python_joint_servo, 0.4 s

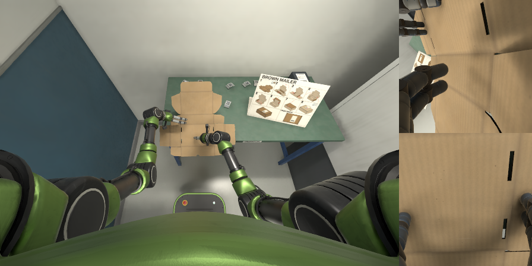R joints -17 -1 86 39 -55 77, 536 -45 26, 50 0 -87, 7 -100 5, 126, tips 0 -78 144, 12 74 147, -12 77 146. L joints 5 16 71 24 -58 -124, 629 113 94, 14 -82 -56, 63 51 -59, 47, tips 0 34 146, 12 -29 147, -12 -29 147. Torso joints 746. Base. Head 0 62. Camera 93 1 913, 47 0 -88, 0 -100 0
right.servo_j([-0.293, -0.022, 1.496, 0.677, -0.965, 1.337])
right.gripper.move(0.126)
right.move_thumb(0.000, -0.078, 0.144)
right.move_index(0.012, 0.074, 0.147)
right.move_middle(-0.012, 0.077, 0.146)
left.servo_j([0.082, 0.273, 1.238, 0.415, -1.011, -2.166])
left.gripper.move(0.047)
left.move_thumb(0.000, 0.034, 0.146)
left.move_index(0.012, -0.029, 0.147)
left.move_middle(-0.012, -0.029, 0.147)
torso.move(0.746)
base.move(0.000, 0.000, 0.000)
head.move(0.001, 1.082)

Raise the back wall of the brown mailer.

right.servo_j([-0.303, -0.007, 1.446, 0.651, -0.924, 1.352])
right.gripper.move(0.121)
right.move_thumb(0.000, -0.072, 0.147)
right.move_middle(-0.012, 0.071, 0.148)
left.servo_j([0.138, 0.142, 1.312, 0.690, -0.880, -2.428])
left.gripper.move(0.042)
left.move_thumb(0.000, 0.031, 0.144)
left.move_index(0.012, -0.034, 0.147)
left.move_middle(-0.012, -0.034, 0.147)
torso.move(0.745)
